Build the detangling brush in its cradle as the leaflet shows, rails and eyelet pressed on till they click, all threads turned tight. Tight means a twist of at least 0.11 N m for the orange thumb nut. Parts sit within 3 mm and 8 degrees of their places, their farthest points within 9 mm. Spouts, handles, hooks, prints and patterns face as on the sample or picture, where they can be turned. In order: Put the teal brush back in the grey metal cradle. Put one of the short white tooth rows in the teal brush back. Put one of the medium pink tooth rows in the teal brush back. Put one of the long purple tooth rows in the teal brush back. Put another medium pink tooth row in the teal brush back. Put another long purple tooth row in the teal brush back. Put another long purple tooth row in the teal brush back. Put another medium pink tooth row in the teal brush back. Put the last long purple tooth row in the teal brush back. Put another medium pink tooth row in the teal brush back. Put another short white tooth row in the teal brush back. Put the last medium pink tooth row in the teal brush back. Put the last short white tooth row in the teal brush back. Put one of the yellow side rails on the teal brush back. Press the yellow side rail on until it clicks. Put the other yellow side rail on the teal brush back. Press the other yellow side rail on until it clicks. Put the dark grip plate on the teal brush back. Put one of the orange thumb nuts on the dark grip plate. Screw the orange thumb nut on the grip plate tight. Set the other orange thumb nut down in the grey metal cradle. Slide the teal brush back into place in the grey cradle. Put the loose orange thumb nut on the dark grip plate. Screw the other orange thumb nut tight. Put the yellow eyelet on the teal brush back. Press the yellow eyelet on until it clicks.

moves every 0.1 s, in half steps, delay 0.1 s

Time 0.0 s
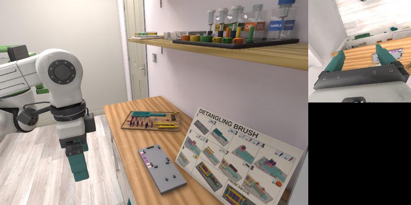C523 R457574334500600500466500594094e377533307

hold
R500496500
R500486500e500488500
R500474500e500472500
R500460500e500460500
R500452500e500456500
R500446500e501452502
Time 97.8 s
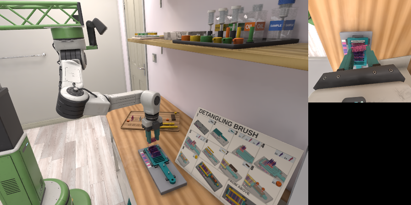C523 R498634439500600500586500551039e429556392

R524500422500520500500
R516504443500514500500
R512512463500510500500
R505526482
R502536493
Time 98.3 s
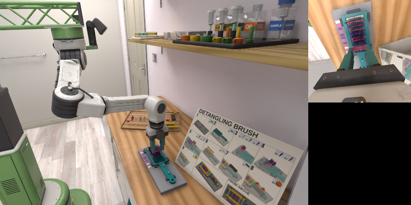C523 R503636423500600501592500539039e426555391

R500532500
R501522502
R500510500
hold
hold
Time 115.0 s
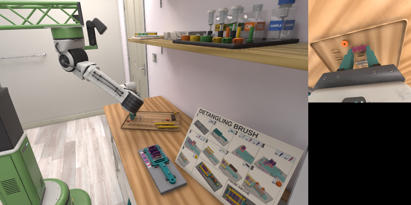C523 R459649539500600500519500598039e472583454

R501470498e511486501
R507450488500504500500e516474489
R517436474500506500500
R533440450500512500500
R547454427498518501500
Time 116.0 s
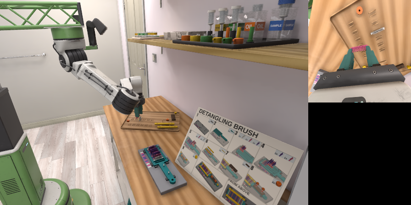C523 R474633511500600501542500591039e464571424

R541500394499524498500e440474420
R539500392499524498500e438472425
R535498393500524500500e436474432
R533498394500524500500e434476440
R532500392498524501500e438476448
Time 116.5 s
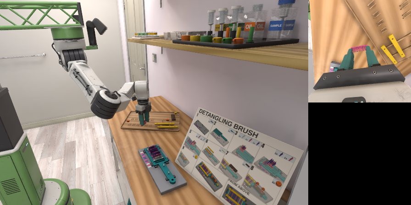C523 R485633484500600500561500579039e448564404

R532500390498524501500e438476452
R530500393500524500500e439478458
R530498393500526500500e443478463
R530500391499526498500e452478471
R530500391500524500500
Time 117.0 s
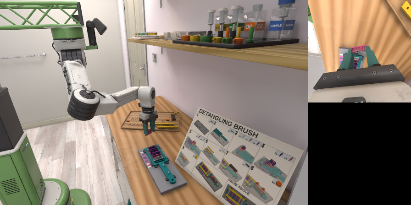C523 R493633455500600500577500564039e433558394

R530498391498524501500
R531498395498524501500
R530500399499522498500
R527506410499520498500e488490493
R524514428500516500500
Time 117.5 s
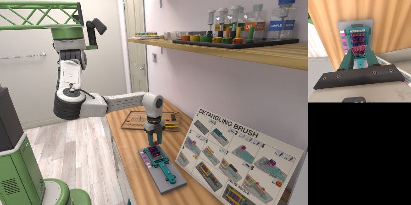C523 R501634428500600500589500546039e426556391

R518526449498512501500
R513534467500508500500
R506532484
R501522496
R500510500
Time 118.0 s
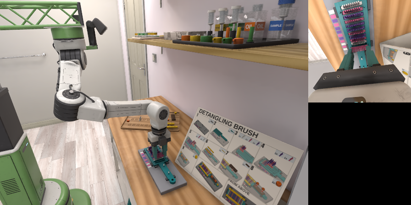C523 R505640418500600500592500539039e426558392

hold
hold
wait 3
R501502502
R502506501
R502512499
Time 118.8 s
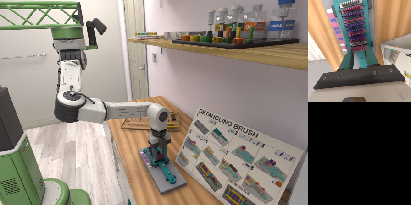C523 R505642418500600500592500539039e426559392

R500516500
R498514501
R500510500
hold
hold
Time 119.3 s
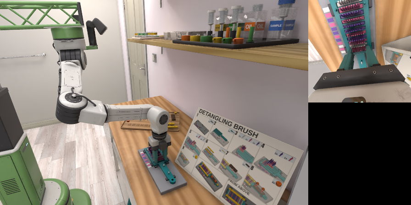C523 R505645418500600500592500539039e427561393

hold
R498500501500502500510
R498500501500502500508
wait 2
R500500500
hold
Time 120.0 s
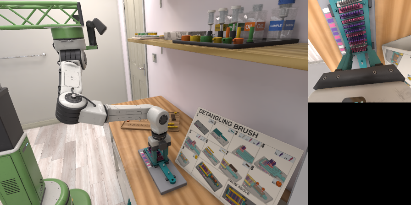C523 R505645418500600500592500538047e426561393

R500492500
R500478500
R498462509500498500500e500476492
R495454525500494500500e502472491
R488462550500488500500e503482495
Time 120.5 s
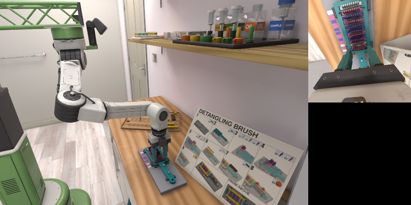C523 R505639420500600500592500540047e426557391

R479480577500480500500e509496502
R473494598500474500504e517506507
R472500609500474500500e524510511
R471500611500474500500e532512516
R471500613500472500500e539514520
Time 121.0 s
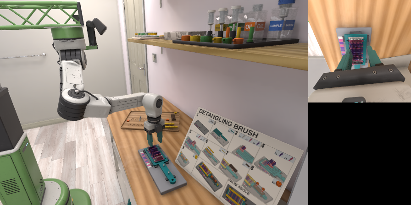C523 R499636442500600500583500556050e429558393

R469500612500472500500e545516526
R469500612500472500500e551518531
R471500613501472502500e555522536
R471500613501472502500e561522542
R471498611502472499500e563520550
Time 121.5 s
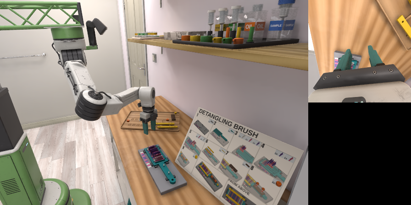C523 R490636474500600500564500577051e445563402

R471500611502472499500e565520556
R471500611500474500500e568522565
R471500613500472500500e568522574
R471500611500472500500e566522580
R471500611500472500500e561522586
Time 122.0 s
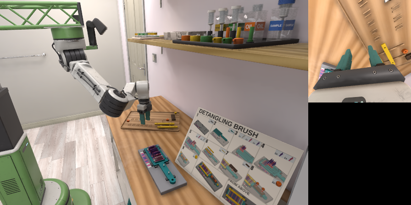C523 R482636503500600500542500591051e463569420

R471500611500474500500e557522593
R471498611502474499500e554514597
R472502602502474501500
R476510589500478500500
R482522566500484500500
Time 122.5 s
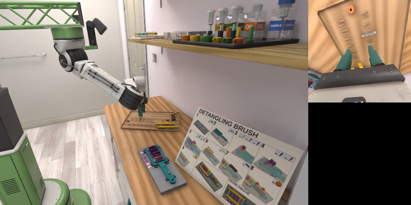C523 R475637530500600500521500598051e475573445

R487534546502488499500
R493536525
R497528511
R501516502500500500500
R502506499
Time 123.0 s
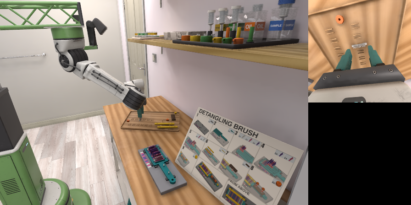C523 R473644537500600500515500599051e475577451

hold
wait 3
R500508500e502496501
R500516500
R500522500
R498520501
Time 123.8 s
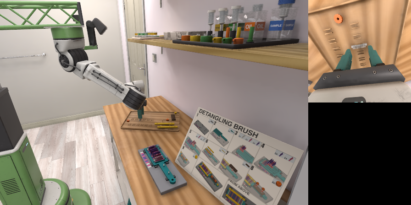C523 R474647537500600500515500599051e475578452

R498512501
hold
hold
R500500500500498500485
hold
R500500500500500500500
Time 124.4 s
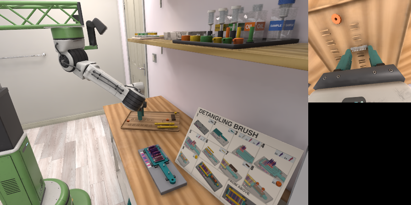C523 R473649537500600500515500599051e475579452

hold
hold
hold
R500496500500500500494
R500484500
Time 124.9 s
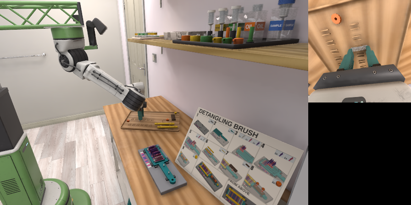C523 R473649537500600500515500599039e475579452

R501468498
R504448484500504500500
R507436467500508500500e506468465
R516440441500514500500e496466439
R523456416498520501500e481470416
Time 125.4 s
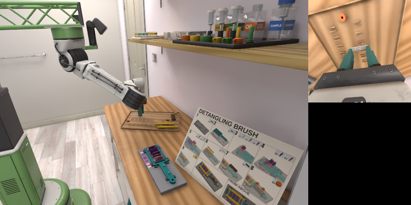C523 R475638532501600501519499598039e475573444

R526476398499524502500e462478403
R528490391500526500500e449482400
R527498389500526500500e442484405
R528500391500528500500e438482412
R530500391498528501500e435482417
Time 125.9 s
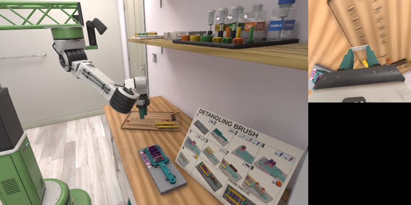C523 R482633506500600500540499592039e462568419

R529500389498526501500e434480426
R529500389500526500500e434478432
R529500389500526500500e434476439
R528500391500526500500e436478448
R528498391498526501500e441480455
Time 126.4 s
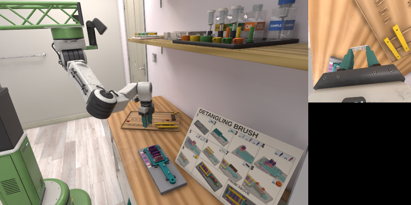C523 R490634477500600500561500579039e445562402

R528500391498526501500e444480460
R529500389499526498500e446482466
R529498389499528498500e452482473
R530498391500526500500e458484477
R530498391500526500500e466488483
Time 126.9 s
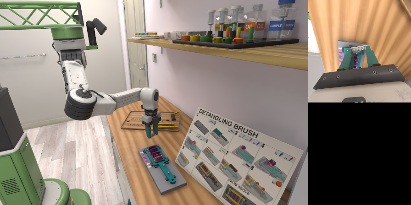C523 R497633448500600500578500562039e431558393

R528500391500526500500e471488486
R526500398498526501500e480488489
R524500407500522500500e488490493
R520506427500518500500
R515512445499514498500
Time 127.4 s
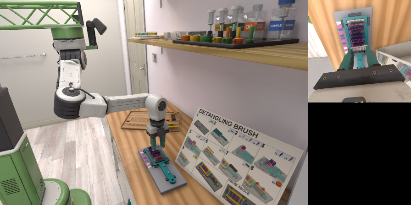C523 R504634422500600501590500544039e426555391

R509526468
R503534482500504500500
R501532496
R500522500
R500510500
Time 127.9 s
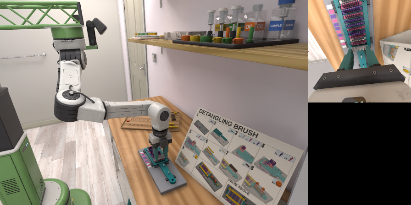C523 R506641415500600501592500539039e426560392

hold
R500500500
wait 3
R500502500
R501506502
R501512502
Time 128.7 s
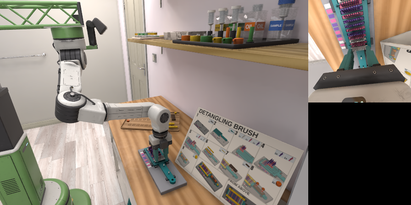C523 R506642415500600500592500539039e426560392

R500516500
R498514501
R498510501e502498499
R500504500
hold
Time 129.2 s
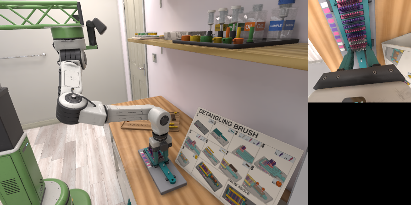C523 R506645416500600500592500539039e427561393

hold
R500500500498500499510
R500500500498500499508
R500500500500500500500
hold
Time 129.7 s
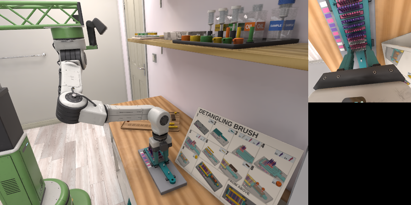C523 R506645416500600499592500539039e427561393

hold
hold
R498490501
R498476501
R503462510500496500500
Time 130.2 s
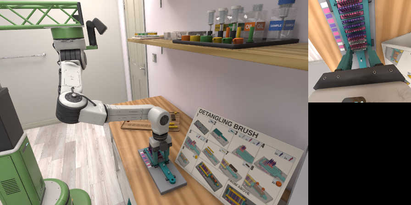C523 R506643416500600500592500539047e427560392

R507454525500492500500
R516462552500484500478
R524480580500476500500e548490515
R530496602500468500500e564498525
R531500610500466500500e571504533
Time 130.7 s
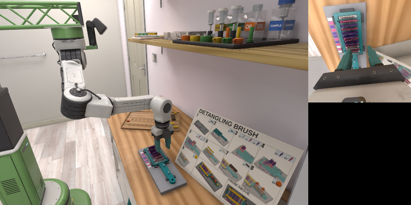C523 R511636431500600500584500554040e435557395

R532500614500466500500e572506539
R534498613500466500500e576504546
R534500613500464500500e576504550
R534500613500464500500e575504557
R532500614502466499500e572502560
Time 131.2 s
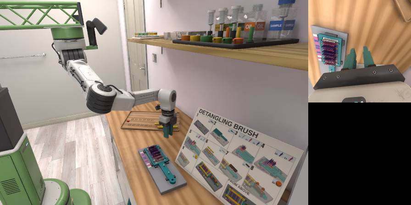C523 R519636461500600499563500578025e455558407

R532498614502466499500
R533498611500466500500
R534500613500464500500
R531500612500466500500e562496582
R531500610502466499500e559492587
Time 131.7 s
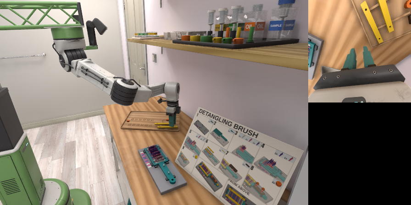C523 R528636490500600500536500593025e473558427

R530504600501470498500
R525516584499474498500
R518530561500480500500
R512540540500488500500
R506540521500494500500
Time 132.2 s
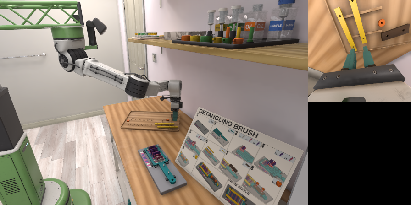C523 R534642510500600500516500599025e481561445

R500532508
R500518500
R500506500
hold
hold
hold
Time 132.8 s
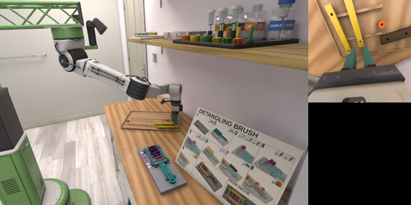C523 R534646511500600500515500599025e481563448

hold
R500494500
R500490500502498499500
R502492506502492499500e506488500
R502496512500486500500
R502498514500486500500
R501500510500490500500
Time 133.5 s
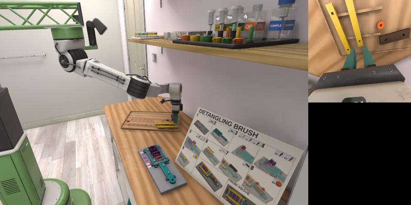C523 R534645512500600500509500600025e482561448

R501504504
R498508501500498500500
R500506500
R500502500
hold
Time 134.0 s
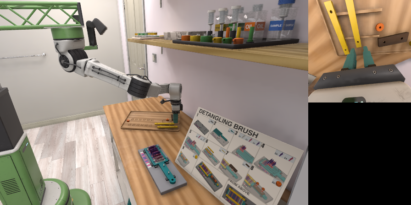C523 R534646514500600500505500600025e482562450

hold
hold
R500508500
R500516500
R500522500
R499520498
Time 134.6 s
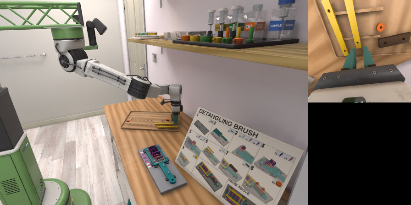C523 R534649514500600500505500600025e482564450

R499512498
R500504500
hold
R500500500500500500476
hold
hold
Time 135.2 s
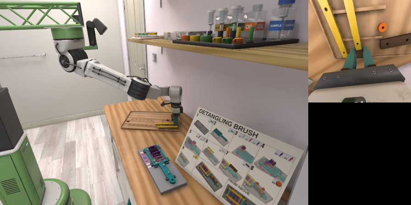C523 R534651514500600500505500600025e482565451

hold
hold
hold
R498496501
R498484501
R499470498
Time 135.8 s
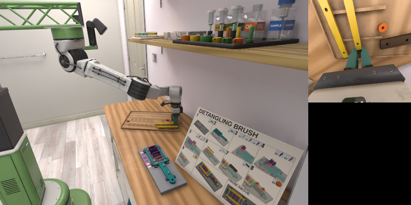C523 R534650514500600500505500600015e482564450

R496452487500504500500e500472473
R491438471500510500500e497464457
R483440443500518500500e484470434
R472458421500524500500e469482417
R467478403500530500500e456492409
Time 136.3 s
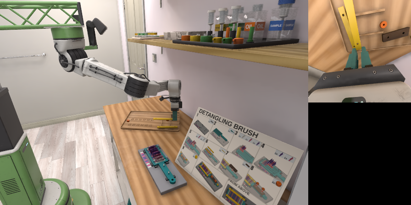C523 R531637503501600500516500599015e479558437

R465492398501532502500e449500413
R465498396501532502500e444502417
R463500396499532502500e439502422
R463500396498532501500e436500425
R465500396500532500500e431500429
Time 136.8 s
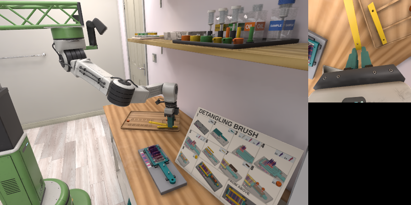C523 R522636476500600500544500590015e464558415

R464500394500534500500e428498434
R464500394500534500500e428498440
R465500396498532501500e428496447
R465500396501532502500e427496451
R465500396501532502500e426492455
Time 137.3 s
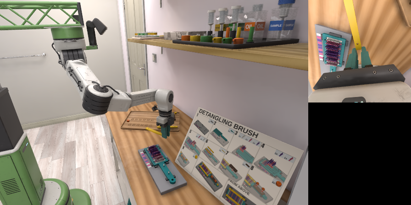C523 R512636448500600500569500573015e444557399

R465500396500532500500
R465498396498532501500
R465500398498532501500
R467500403500530500500
R470500415500526500500e446492481
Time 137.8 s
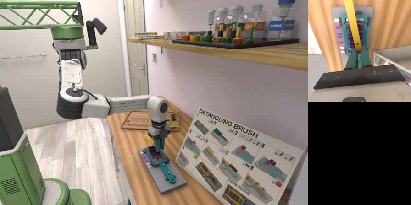C523 R504636424500600500585500552015e429556392

R478506434500522500500e463494488
R483514451500516500500
R489528472498508501500
R494536487498504501500
R499530496
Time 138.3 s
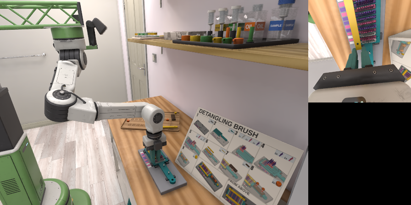C523 R500641410500600499592500539015e420558390

R499520498
R500510500
hold
hold
hold
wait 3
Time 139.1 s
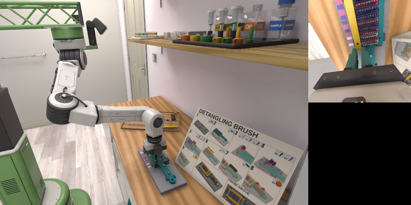C523 R500644410500600499592500539015e420560390

R502502499502500499500
R502506499
R502508501
R501506502
R500504500
hold
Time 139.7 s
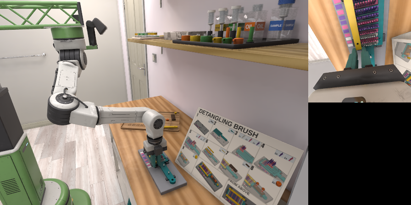C523 R500646410500600500592500539015e420561391

hold
hold
R500502500
R500504500500500500510
R500504500500500500507
hold
